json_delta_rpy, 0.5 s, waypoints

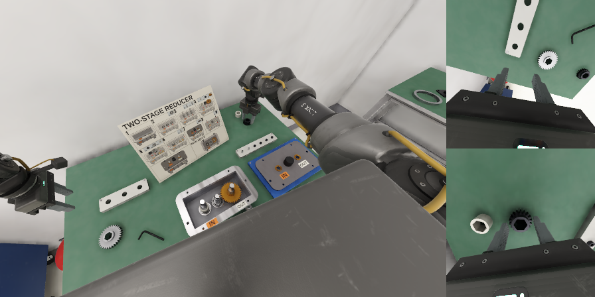R 662 -414 30, 0 0 -100, -89 -46 0, 52. L 430 379 182, 0 0 -100, -98 -22 0, 51. Base. Camera 117 -27 666, 53 -22 -82, -38 -92 0

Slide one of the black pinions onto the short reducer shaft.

{"right": {"position": {"x": 0.3, "y": 0.4, "z": -2.9}, "rotation": {"roll": 0.0, "pitch": -0.1, "yaw": 0.0}, "grip": 0.11}, "left": {"position": {"x": -0.1, "y": -0.3, "z": 0.1}}, "base": {"forward": -0.1, "left": 0.0, "turn_left": 0.0}}
